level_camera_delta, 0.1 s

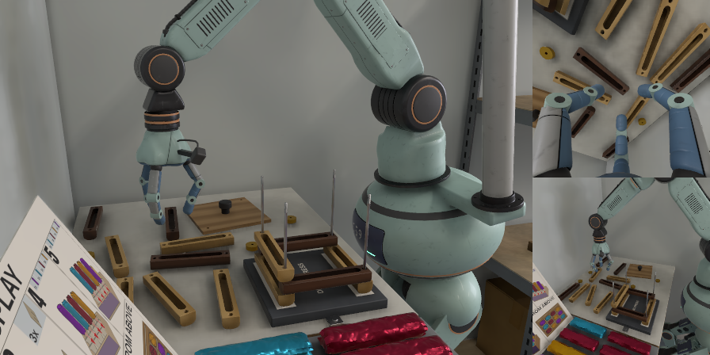R -180 315 790, -1 100 -2, -94 -1 -35, 55, tips 0 -36 146, 30 18 147, -30 18 146. Base. Camera 444, 0 31 95, 100 0 0

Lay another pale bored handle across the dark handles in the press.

R451523518501498500501t500500500i500500500m500500500 B500500500
